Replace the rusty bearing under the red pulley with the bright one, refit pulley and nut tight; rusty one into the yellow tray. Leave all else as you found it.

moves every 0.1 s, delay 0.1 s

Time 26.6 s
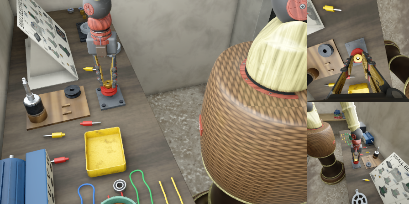C542 R458654448500600499599500514029e504493424

R502498499501448500500
R502498499501467500500
hold
hold
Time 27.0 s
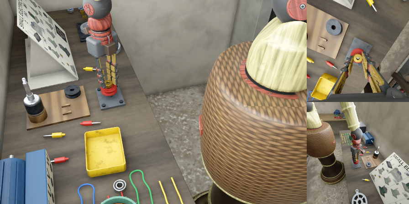C542 R458654448500600500568500574029e504493424

hold
R502498500500502500510
R502498500500504500508
Re492501501
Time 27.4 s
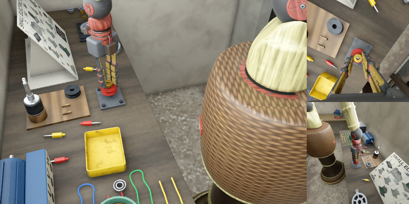C542 R458654448500600500567501574029e504493424

R501498500501506500500
R500498500500523500500
R500498499500543500500
R501499499500553500500
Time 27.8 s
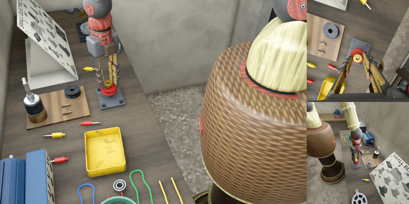C542 R459654448500600500583500556037e503492424

R501498499500555500500
R501498499500555501500
R500498499500555501500
R501499499500555500500
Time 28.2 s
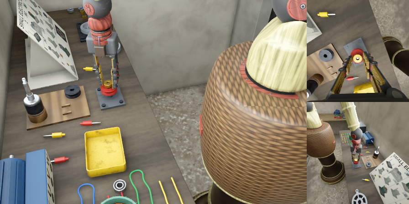C542 R459654448500600500598500480037e503492424

R500498499500555500500
R501498499500555501500
R501498499500555501500
R501498499499555501500
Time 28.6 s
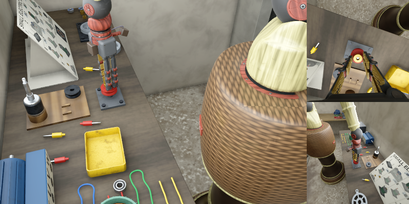C542 R459654448500600500553500415037e503492424

R501498499499555500500
R501498499500555500500
R501498499500555500500
R501498499500555501500
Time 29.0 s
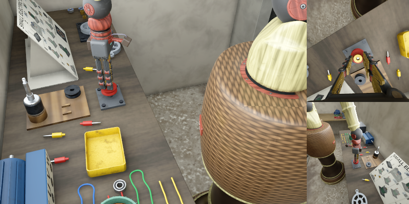C542 R458654448500600500476500403037e503492424

R501498500500555501500
R501498499500555500500
R501498499499555500500
R501499499499555501500
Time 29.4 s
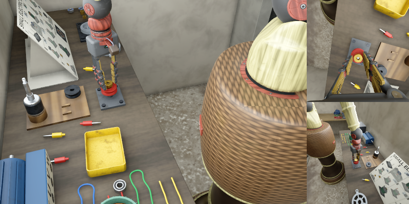C542 R459654448500600500414501450037e504492424

R501499499500555501500
R501498499500555500500
R501498499500555500500
R501498499500555501500
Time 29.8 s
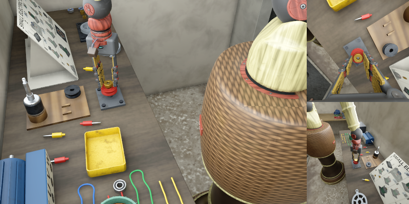C542 R458654448500600500404500527037e504493424

R501498499500554501500
R501498499500554501500
R501499499500555500500
R501499499499555500500
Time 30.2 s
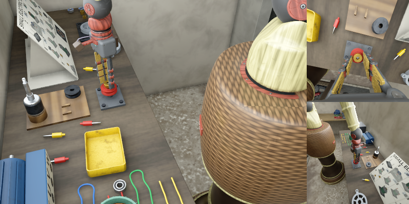C542 R459654448500600500452499588037e504492424

R500498499500552501484
R501498499500535501500
R502498498500516500500
R502498499500505500500
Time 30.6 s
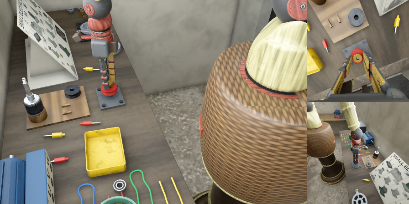C542 R458654448500600500511500599036e504492424

R501498499500498500500
R500498500500478500500
R500498500500456500500
R500498500501446500500
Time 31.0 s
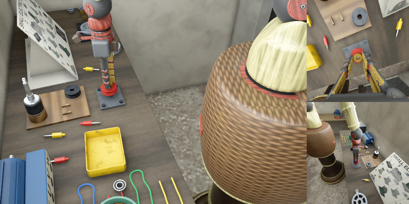C542 R459654448500600500493500600029e504493424

R500498499501444500500
R500498499501444500500
R500498499501444500500
R500498499500444500500
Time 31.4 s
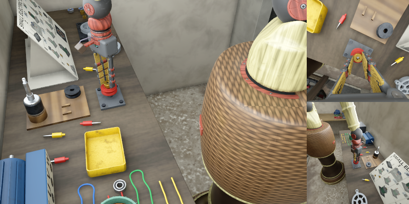C542 R459654448500600500422500563029e504493424

R501498499500444500500
R501498499500444500500
R501498498500444500500
R501498498500444500500
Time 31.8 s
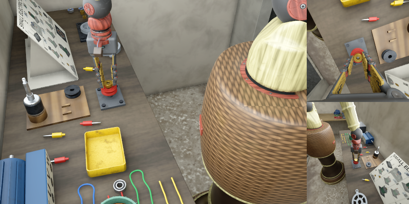C542 R458654448500600500401500487029e504492424

R501498498501444500500
R501498498501444500500
R502498498501444499500
R502498498500445499500
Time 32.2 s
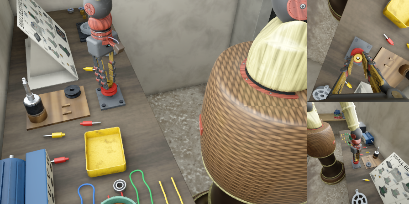C542 R458654448499600500442500419029e504492424

R502498499500444499500
R502498499501444499500
R502498499501444499500
R502498499501444499500
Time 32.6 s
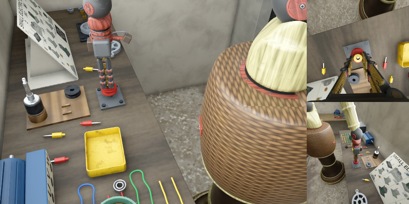C542 R458654448500600500519500402029e504492424

R502498499501444500500
R502498499501444500500
R502498499501444500500
R502498499501444499500
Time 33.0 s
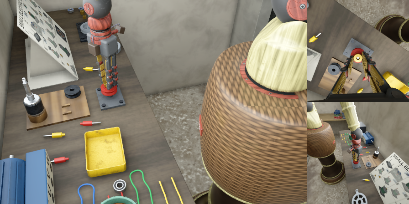C542 R458653448500600500584500446029e504492424

R502498500501444500500
R502497500501444500500
R502497500501445500500
R501496500501445499500
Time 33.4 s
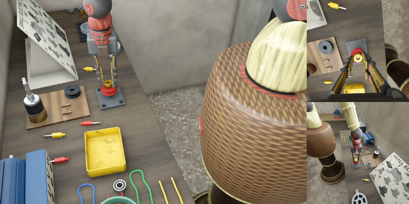C542 R458653448500600500597500525029e504492424

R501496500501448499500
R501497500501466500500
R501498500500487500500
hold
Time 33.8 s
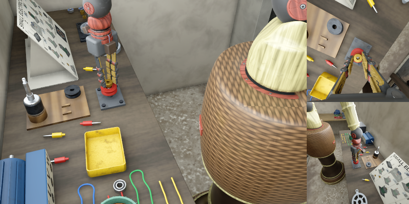C542 R458653448500600500566500575029e504492424

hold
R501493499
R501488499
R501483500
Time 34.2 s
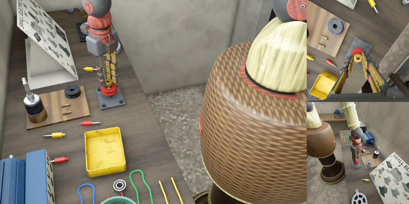C542 R458652448500600500566500575029e504491424

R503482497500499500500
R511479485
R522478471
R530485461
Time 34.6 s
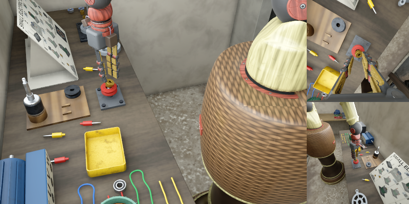C542 R461644445500600500565500576028e508486421

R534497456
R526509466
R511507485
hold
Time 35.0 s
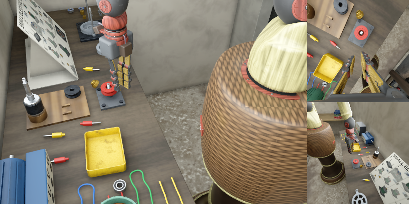C542 R473644429500600501565499576021e513479412

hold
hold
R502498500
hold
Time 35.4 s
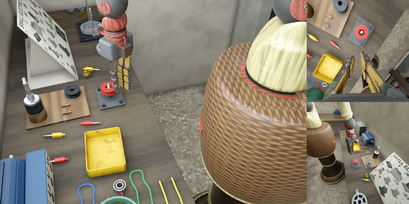C542 R472644430500600500565500576021e513480412

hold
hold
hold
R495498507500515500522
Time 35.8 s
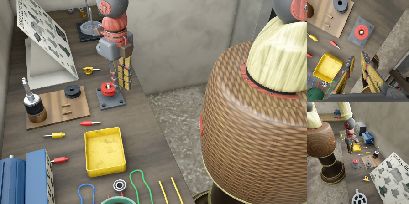C542 R472644430500600500565500576021e513480413

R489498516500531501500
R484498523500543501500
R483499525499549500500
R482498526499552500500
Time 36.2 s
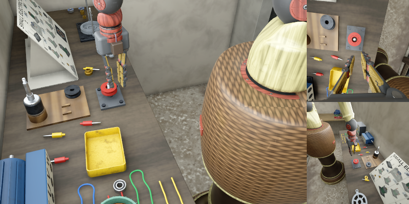C542 R467644437500600500593500538026e512481416

R482497526500553500500
R482497525501553500500
R482497525501553501500
R482498525500553501500
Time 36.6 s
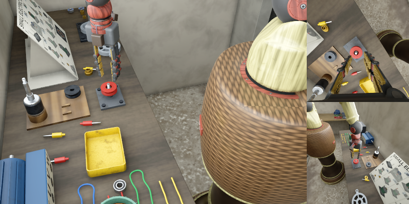C542 R459644448500600500593500462043e509485421

R482498525500553501500
R482497525500552500500
R482498525500552501500
R482499525500553503500
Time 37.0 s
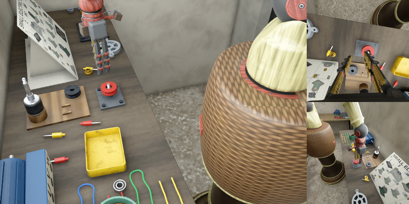C542 R451644459500600499540499409043e506489427

R482501525500553505500
R482503524501553507500
R483505524502552507500
R484507522503550506500
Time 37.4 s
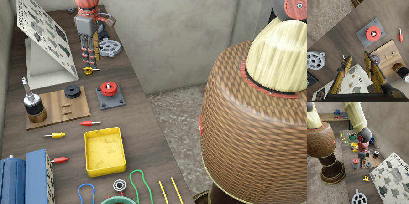C542 R443645470494600502465500406043e504494432

R485509520504547506500
R485513519505545505500
R486516519505543504500
R489517516505534503500
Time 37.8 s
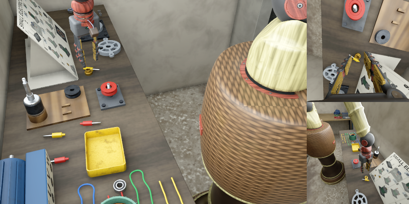C542 R436651479492599513413500450043e500500434

R492514511504523502500
R496508505502513501500
hold
R501498499
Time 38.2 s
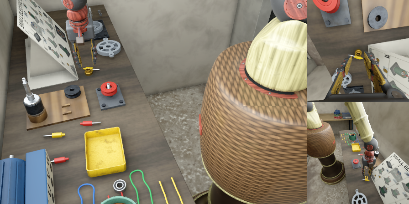C542 R433656484496598519402500479043e496508435

hold
R501499499501500500497
R501505499
R500513498
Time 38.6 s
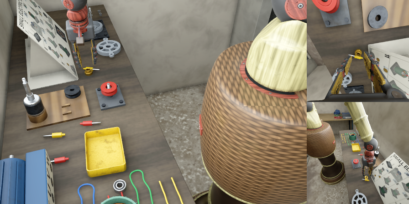C542 R433656484496598520402500479043e495509435

R500519498
R500521498
R502518498
R501512499
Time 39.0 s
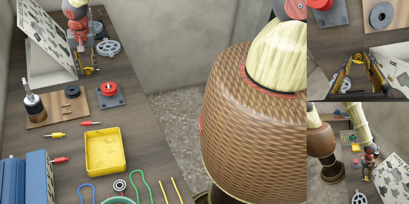C542 R433665484496598519402500479040e493515436

R501505499
hold
R501498499
R501498499500500500481
hold
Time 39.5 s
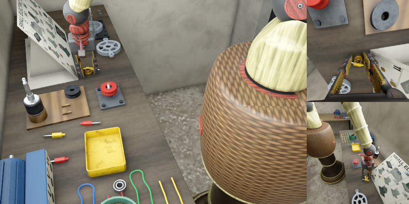C542 R433668484496598520402500478040e492517436

hold
hold
hold
hold
hold
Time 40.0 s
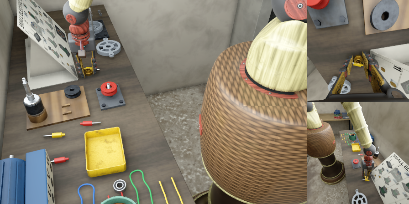C542 R433668484496598520402500479030e492518436

hold
hold
hold
hold
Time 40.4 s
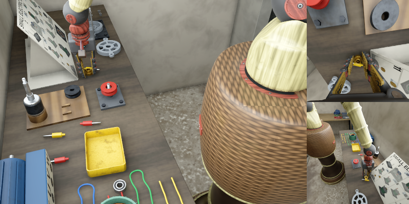C542 R433668484496598520402500478029e492518436

hold
R501492499
R502486499499500500500
R504480501496503500500
R508480502492506499500
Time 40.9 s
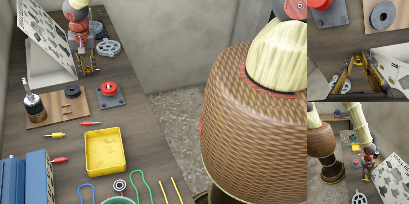C542 R433665484496598518402500479029e493516436

R511482503488509498500
R512486503485511498500
R512489503484512498500
R512491503484512499500
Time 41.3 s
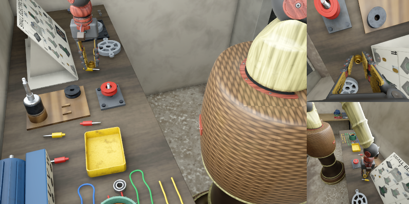C542 R437659485499600501400500493029e496512441

R513493503485512500500
R513496503485511501500
R513497503485511501500
R513498503484512502500
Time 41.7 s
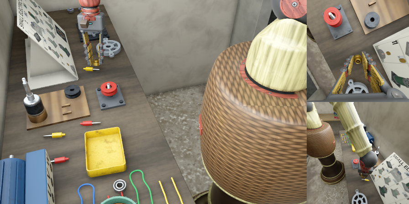C542 R442657487498598479400500509029e500514450

R512499503485512503500
R512500503485512503500
R512501502485511504500
R512502502485511505500
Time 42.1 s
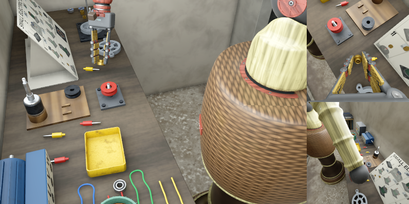C542 R446657488489591459404500526029e505520459

R512502502486512505500
R511502502486512505500
R511503501486512506500
R510504501487511507500
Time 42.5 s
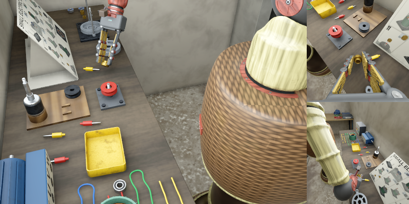C542 R451659489474579444409500542029e512527468

R510504501487511508500
R510504501487512508500
R510504501487512509500
R509504500488512509500
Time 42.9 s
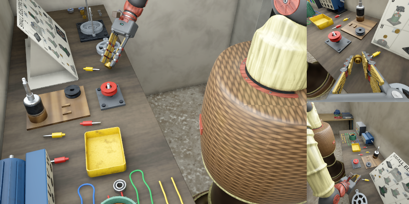C542 R454661490456564437418500557029e520535475

R507505499488511510500
R506505499489511510500
R506504500491510509500
R504502500493508507500
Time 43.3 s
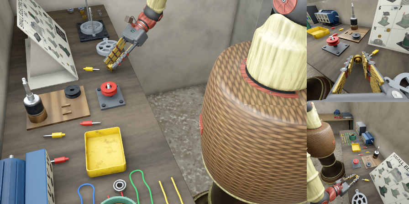C542 R457664491438545436428500570029e527545480

R502500499496504504500
R501499498
hold
hold
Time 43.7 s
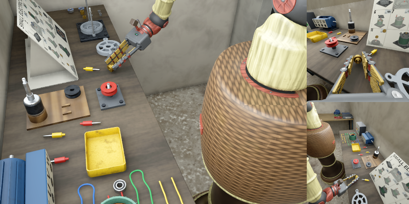C542 R457665491432539438432500573029e530550481

hold
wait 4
R501501498
R501504498
R501505499
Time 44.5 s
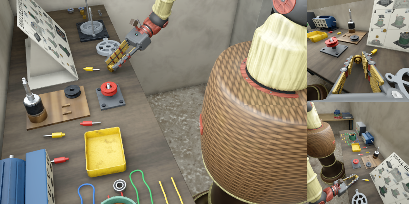C542 R458665491433539437432500573029e530550481

R501503500500501500511
hold
hold
hold
